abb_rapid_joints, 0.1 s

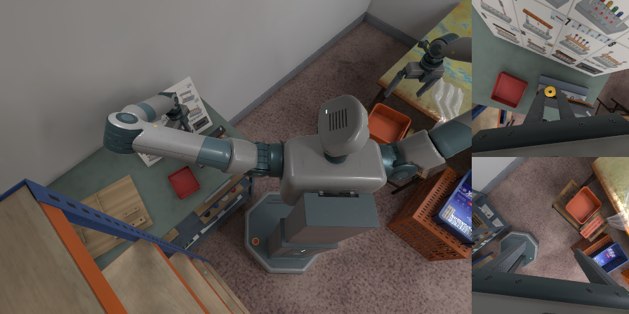R joints -13 137 4 121 -52 59 -153, 452 -414 314, 0 0 -100, 0 -100 0, 128. L joints 10 120 -41 122 113 -53 78, 316 560 159, -5 -12 -99, 94 -34 -1, 27. Torso joints 753. Base. Camera -296 279 1253, 42 4 -91, 3 -100 -3
T_ROB_R: MoveAbsJ [-12.8,137.4,4.1,120.7,-51.9,58.9,-152.8], vmax, fine, tool0;
T_ROB_R: g_MoveTo 128.0;
T_ROB_L: MoveAbsJ [9.9,119.6,-41.4,122.1,112.8,-52.6,77.8], vmax, fine, tool0;
T_ROB_L: g_MoveTo 26.9;
Set_torso [752.5];
Set_base [0.0,0.0,0.0];

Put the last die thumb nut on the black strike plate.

T_ROB_R: MoveAbsJ [-12.8,137.3,4.0,120.7,-51.9,58.9,-152.9], vmax, fine, tool0;
T_ROB_L: MoveAbsJ [1.4,119.1,-27.8,127.8,110.7,-51.1,99.2], vmax, fine, tool0;
T_ROB_L: g_MoveTo 0.3;
Set_base [0.0,0.2,0.0];
